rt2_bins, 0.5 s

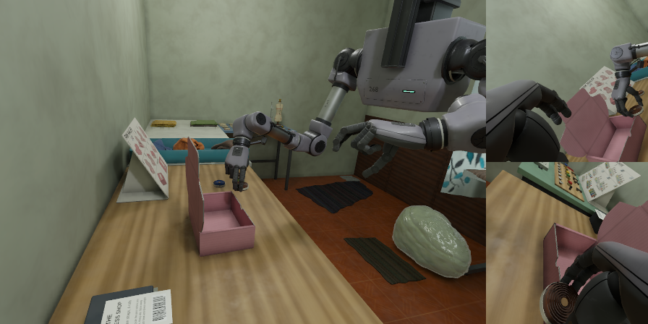R 517 -211 895, -1 0 -100, 63 77 -1, 49, tips 15 13 124, 23 78 125, 5 76 125, -12 42 56, -27 39 51. L 443 172 1099, 32 -48 -82, -48 67 -57, 72, tips 15 -3 124, 24 -90 125, 5 -90 125, -11 -40 66, -27 -38 59. Base. Camera 935 536 1256, -47 -83 -31, -88 48 6

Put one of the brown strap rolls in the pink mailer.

0 196 187 130 128 128 128 165 128 128 128 128 128 128 128 128 128 128 129 128 128 129 127 128 128 128 128 128 128 64 128 128 128 128 128 128 128 128 128 128 128 128 128 128 128 128 128 128
